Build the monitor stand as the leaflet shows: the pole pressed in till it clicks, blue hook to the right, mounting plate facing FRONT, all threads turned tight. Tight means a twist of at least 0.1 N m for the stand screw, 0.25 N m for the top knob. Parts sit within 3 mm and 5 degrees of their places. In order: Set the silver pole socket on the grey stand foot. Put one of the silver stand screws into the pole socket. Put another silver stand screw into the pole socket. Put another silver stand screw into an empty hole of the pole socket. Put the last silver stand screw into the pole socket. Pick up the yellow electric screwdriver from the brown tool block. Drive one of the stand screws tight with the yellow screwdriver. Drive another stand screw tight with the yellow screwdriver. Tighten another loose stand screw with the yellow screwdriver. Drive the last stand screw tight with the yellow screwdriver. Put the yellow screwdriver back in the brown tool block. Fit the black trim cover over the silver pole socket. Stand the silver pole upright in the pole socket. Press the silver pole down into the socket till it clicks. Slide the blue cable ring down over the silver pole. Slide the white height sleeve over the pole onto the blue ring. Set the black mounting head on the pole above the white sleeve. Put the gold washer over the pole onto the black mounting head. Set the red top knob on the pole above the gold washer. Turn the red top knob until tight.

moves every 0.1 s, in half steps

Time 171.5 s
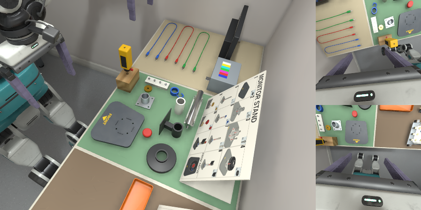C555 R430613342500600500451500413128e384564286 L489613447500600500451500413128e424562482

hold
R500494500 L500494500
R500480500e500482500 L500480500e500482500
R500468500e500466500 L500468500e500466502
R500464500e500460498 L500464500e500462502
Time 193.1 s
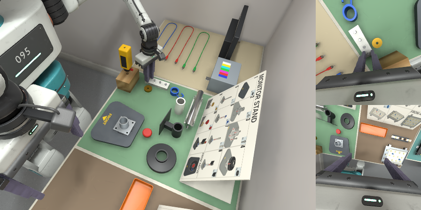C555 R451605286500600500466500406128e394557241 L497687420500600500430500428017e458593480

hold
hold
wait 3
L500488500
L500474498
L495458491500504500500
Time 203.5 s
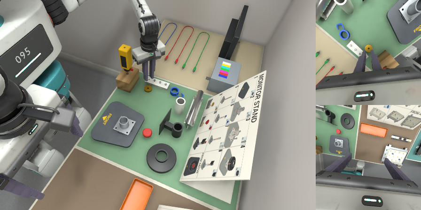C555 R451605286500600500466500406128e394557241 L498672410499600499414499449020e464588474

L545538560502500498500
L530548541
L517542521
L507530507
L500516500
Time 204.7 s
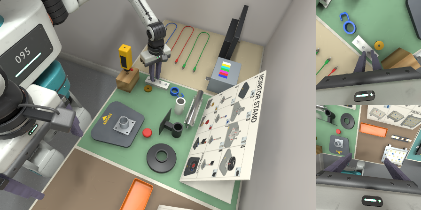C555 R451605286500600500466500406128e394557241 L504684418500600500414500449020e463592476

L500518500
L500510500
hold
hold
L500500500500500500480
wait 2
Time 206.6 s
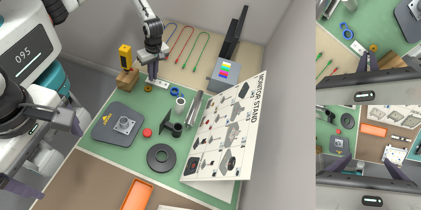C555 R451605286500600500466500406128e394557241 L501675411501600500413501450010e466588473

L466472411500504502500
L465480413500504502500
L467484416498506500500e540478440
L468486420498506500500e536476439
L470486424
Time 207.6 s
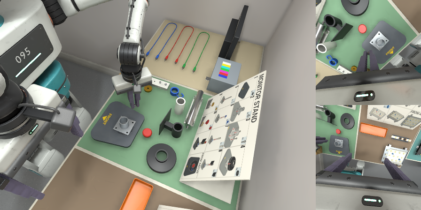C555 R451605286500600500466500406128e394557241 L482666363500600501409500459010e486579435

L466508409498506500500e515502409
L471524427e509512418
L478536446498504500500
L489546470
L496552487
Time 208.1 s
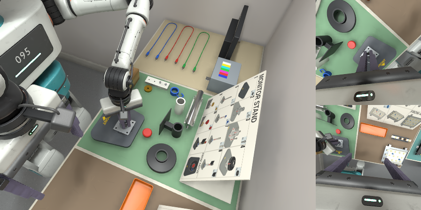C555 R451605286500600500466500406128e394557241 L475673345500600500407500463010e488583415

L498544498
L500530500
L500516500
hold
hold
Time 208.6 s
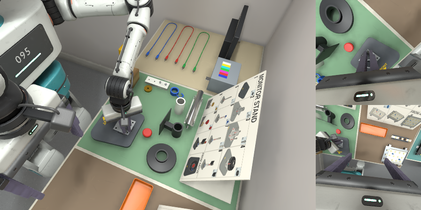C555 R451605286500600500466500406128e394557241 L475681345500600500407500463010e489587414

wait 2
L502506502
L502514502
L502518502
L500516500
L500514500
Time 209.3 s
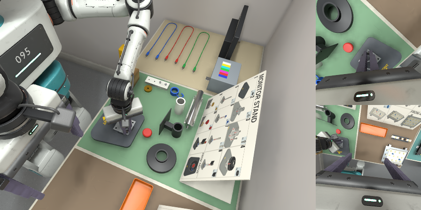C555 R451605286500600500466500406128e394557241 L475684345500600500407500463010e489589414

L500510500
hold
L500502500
hold
hold
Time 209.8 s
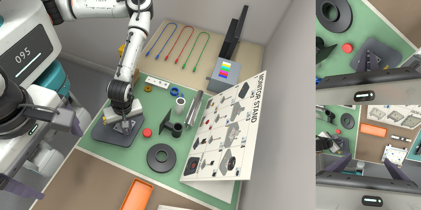C555 R451605286500600500466500406128e394557241 L475685345500600500407500463010e489590414

hold
L500500500500500500510
hold
hold
hold
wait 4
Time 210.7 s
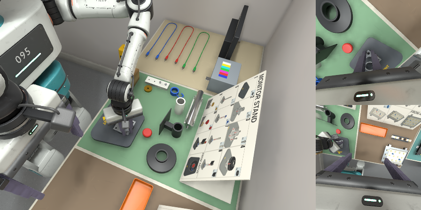C555 R451605286500600500466500406128e394557241 L475685345500600500407500463020e489590414

L500488500
L500472502e498478502
L501452504500494500500
L505436509500488500500
L516430529500480500500
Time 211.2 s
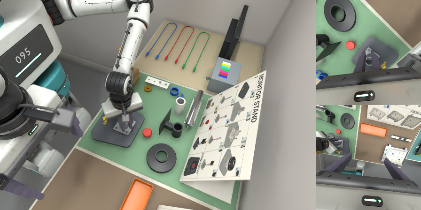C555 R451605286500600500466500406128e394557241 L476678346500600500408500460020e489584416

L526436551500474500500
L535454570500472502500
L542472582502470502500e484484587
L545486586502470500500e480492586
L543494586502472500500e477500583
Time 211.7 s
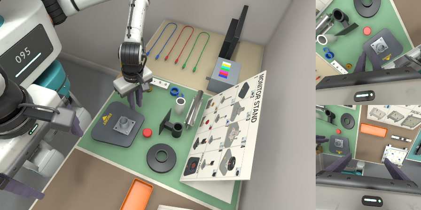C555 R451605286500600500466500406128e394557241 L486664365500600499423500436020e485579438

L538502577502474500500e476504571
L532504564502478500500
L531506560500480500500
L533508560500480500500
L531510562502480500500
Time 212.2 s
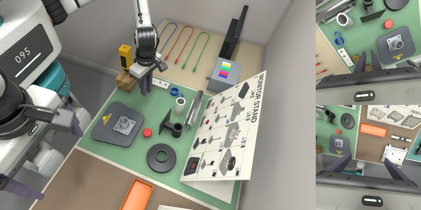C555 R451605286500600500466500406128e394557241 L495665384500600499439499421020e478581456

L531510562502480498500
L537514571502476498500
L542520580500472500500e469510544
L543528584500472500500
L542532580500472500500
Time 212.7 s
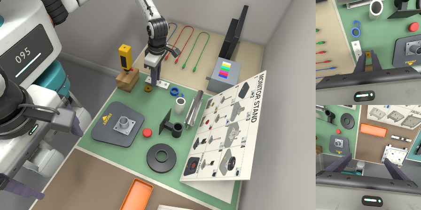C555 R451605286500600500466500406128e394557241 L505670404500600500459499409020e470585468

L532544564502474500500
L523552546502478498500
L512544526500486498500
L505530509500492500500
L502514500
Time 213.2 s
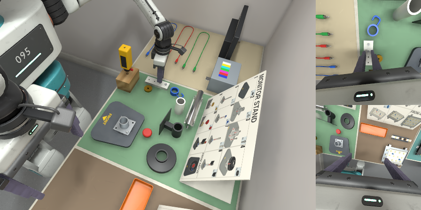C555 R451605286500600500466500406128e394557241 L511681415499600500476500403020e468590472

hold
hold
L500500500
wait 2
L500510500
L500518500
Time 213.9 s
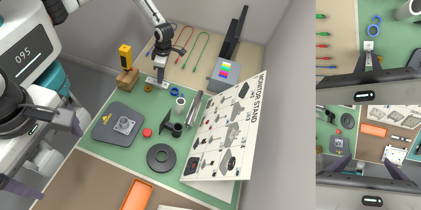C555 R451605286500600500466500406128e394557241 L511683415500600500476500403020e468590471

L500520500
L500518500
L500512500
hold
hold
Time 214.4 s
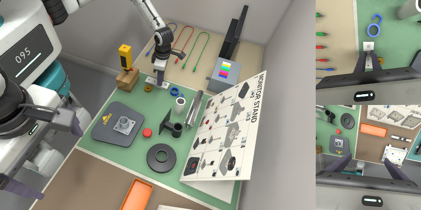C555 R451605286500600500466500406128e394557241 L511687415499600500476500403020e469591470

L500500500500500498480
hold
hold
hold
hold
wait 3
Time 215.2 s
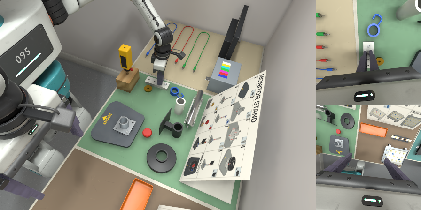C555 R451605286500600500466500406128e394557241 L511687415500600500476500403010e469591470

L500488500
L500474498
L495458491500494500500
L487448478500488502500e500480498
L475446453500482502500e510474485
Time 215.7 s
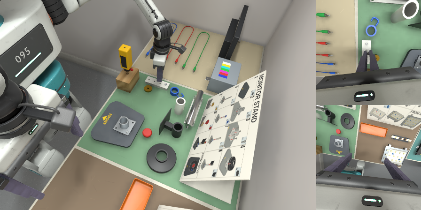C555 R451605286500600500466500406128e394557241 L509676411500600500482500402010e468589471

L463452429500476500500e521474473
L455464416500474500500
L455472416500476502500
L461480429500480502500
L469488442500484500500
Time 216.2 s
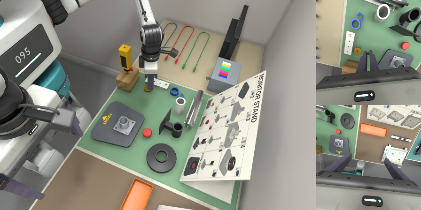C555 R451605286500600500466500406128e394557241 L498668390500600501503501400010e475583461

L474490449498486500500e520488463
L474492449498486502500e518484462
L469492442498484502500
L462492431500482500500
L456496418500480500500
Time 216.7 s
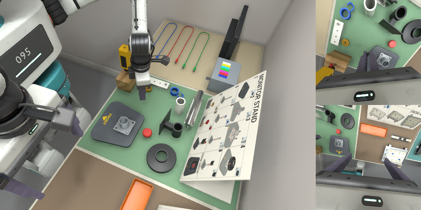C555 R451605286500600500466500406128e394557241 L489666374500600501519501402010e482579448

L453502412498476500500
L458516420498476500500e523498421
L468532436498480500500e517506430
L482548463498486502500e512518453
L492556485498492500500
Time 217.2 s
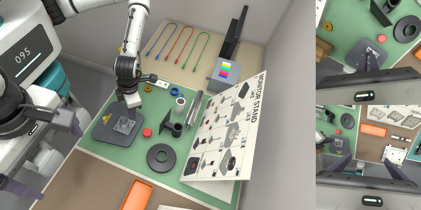C555 R451605286500600500466500406128e394557241 L480674357500600500536500407010e487580428

L499548496500496500500
L500534500
L500518500
hold
hold
hold
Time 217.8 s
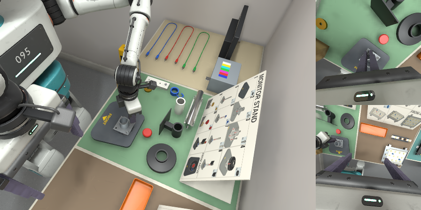C555 R451605286500600500466500406128e394557241 L480680357500600500537500407010e488585426

hold
L502506500
L502514500
L500518500
L500518500
L500514500
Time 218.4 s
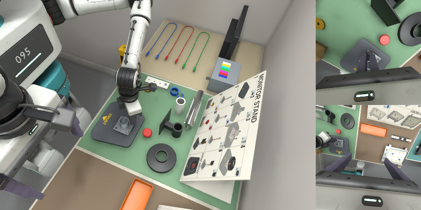C555 R451605286500600500466500406128e394557241 L480684357500600500537500407010e489587425

L500510500
hold
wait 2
L500500500500500500510
hold
hold
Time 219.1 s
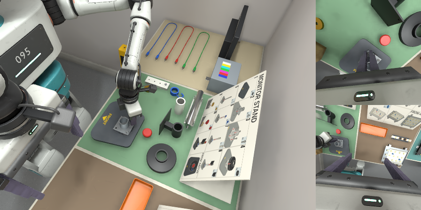C555 R451605286500600500466500406128e394557241 L480685357500600500537500407010e489587425

hold
hold
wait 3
L500488500
L500474500
L503454505500502500500
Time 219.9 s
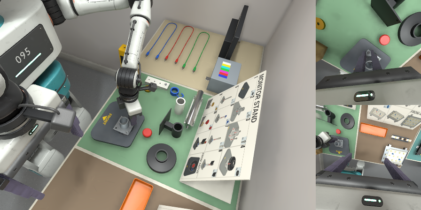C555 R451605286500600500466500406128e394557241 L480683357500600500537500407020e489586426

L510442514500506500500e492466525
L523446534500508500500e488468549
L538458557500510500500e483480566
L549474573500514500500e478490575
L556484582500514500500
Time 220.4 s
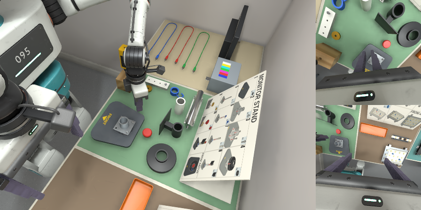C555 R451605286500600500466500406128e394557241 L488670369500600500528499404020e485580440

L554492580502514500500
L551498575502512500500
L546500566502510500500
L543502562500510500500
L546506568500512500500e477508541
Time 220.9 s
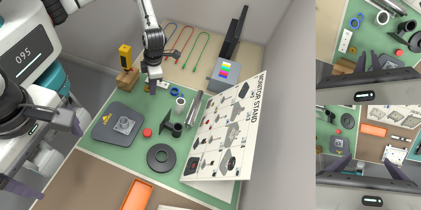C555 R451605286500600500466500406128e394557241 L502669388500600499518499402020e478583457

L554508580502514498500e475506541
L558514582502514498500e476514539
L554524580500514500500e479516531
L542538564500512500500
L530548543500510498500
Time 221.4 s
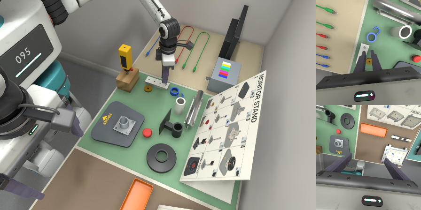C555 R451605286500600500466500406128e394557241 L516675409499600499505499400020e472587466

L515544523502508498500
L507530507
L502516500
hold
hold
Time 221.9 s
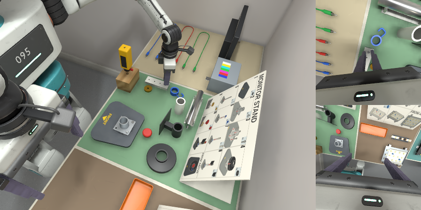C555 R451605286500600500466500406128e394557241 L518682412500600500502500400020e472589466

hold
hold
L500508500
L498518500
L498522500
L500518500
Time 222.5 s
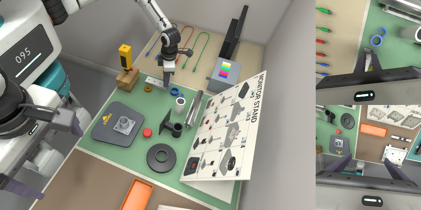C555 R451605286500600500466500406128e394557241 L518686412500600500502500400020e473590466

L500510500
L500504500
hold
L500500500500500500480
hold
hold
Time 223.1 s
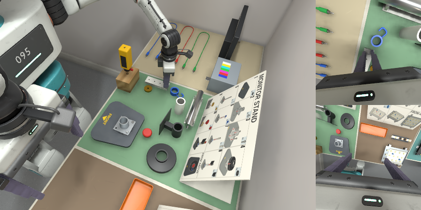C555 R451605286500600500466500406128e394557241 L518687412500600500501500400011e473591465

hold
hold
hold
L500490500
L500476500
L495462493498498500500
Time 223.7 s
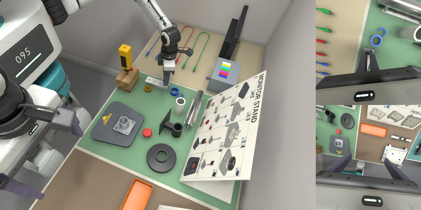C555 R451605286500600500466500406128e394557241 L517683412500600500502500400010e473590466

L486454484500494500500
L469452465500492500500e501478496
L452456446500490500500e506476489
L441464436500490502500e511480482
L440472432500490502500e516482474
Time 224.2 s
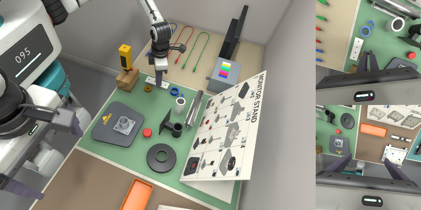C555 R451605286500600500466500406128e394557241 L506671399500600500510500401010e473585465

L447482439500490502500
L454486448500492502500
L455490452500492502500
L455490450500492500500
L452490444498492500500
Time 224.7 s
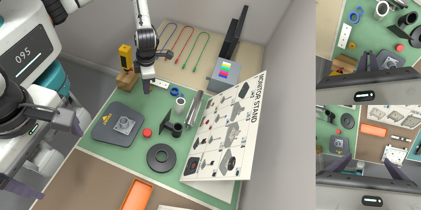C555 R451605286500600500466500406128e394557241 L493668384500600500518500402010e478582456

L447490439498492500500e520480453
L445492439500490500500
L447492441500490502500
L443494436498490502500
L440496432498490500500
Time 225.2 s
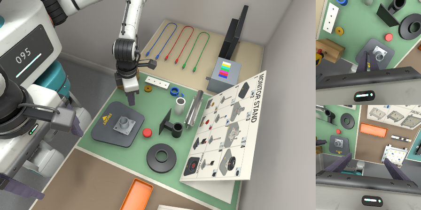C555 R451605286500600500466500406128e394557241 L478666367500600500528500404010e484578441

L437502427500490500500
L437510427500490502500e515494407
L447522439498490502500
L461536455498490500500
L478548474
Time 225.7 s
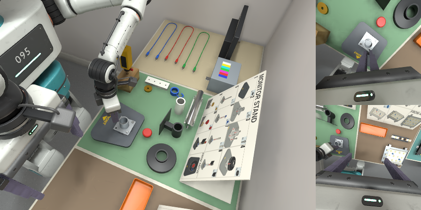C555 R451605286500600500466500406128e394557241 L464672351501600500536500407010e488578418

L492552489
L498544498
L500530500
L500514502500498500500
hold
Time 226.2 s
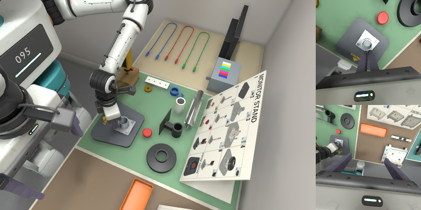C555 R451605286500600500466500406128e394557241 L463680350500600500537500407010e489584415

L500500500
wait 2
L500508500
L502514500
L502518500
L500518500
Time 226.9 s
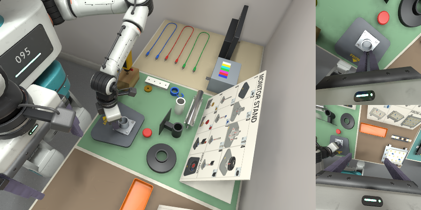C555 R451605286500600500466500406128e394557241 L463683350500600500537500407010e489585414

L498514500
L500510500
hold
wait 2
L500500500500500500510
hold
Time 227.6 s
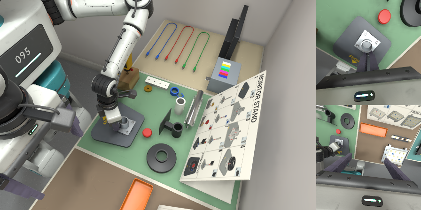C555 R451605286500600500466500406128e394557241 L463685350500600500537500407010e489587414

hold
hold
hold
hold
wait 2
L500486500e498486500
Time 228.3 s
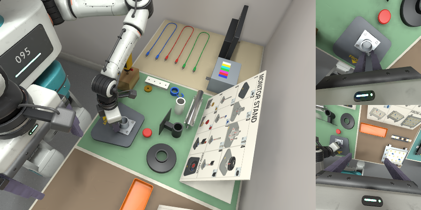C555 R451605286500600500466500406128e394557241 L463685350500600500537500407020e489587414

L500472500500502500500e497476504
L500458502500510500500
L499452506500518500500
L502450512500526500500
L503454519500534500540
